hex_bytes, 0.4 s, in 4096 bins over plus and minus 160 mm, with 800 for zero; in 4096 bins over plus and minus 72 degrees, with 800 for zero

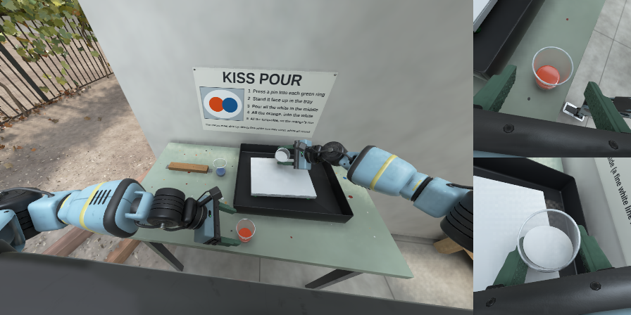R 192 469 498, -66 53 53, 6 -67 74, 54. L -9 477 198, 71 69 9, 13 -1 -99, 85. Base. Head 6 44. Camera 580, 0 69 72, 100 0 0

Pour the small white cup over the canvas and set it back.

80B7C18457A3832613865800800800800800800396800800800800800
